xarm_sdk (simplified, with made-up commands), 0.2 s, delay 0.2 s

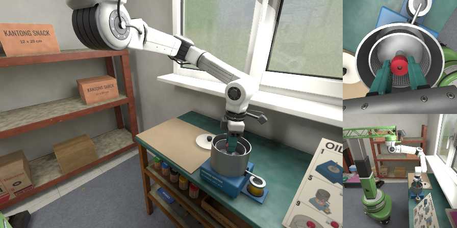R 631 -260 166, 0 0 -100, -85 -53 0, 32. Base. Camera 91 -445 562, 66 61 -43, 67 -74 -2
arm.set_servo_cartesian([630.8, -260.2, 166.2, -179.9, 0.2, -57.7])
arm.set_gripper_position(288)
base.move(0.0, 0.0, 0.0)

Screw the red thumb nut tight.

arm.set_servo_cartesian([630.9, -260.3, 166.2, -179.9, 0.2, -57.9])
arm.set_gripper_position(424)
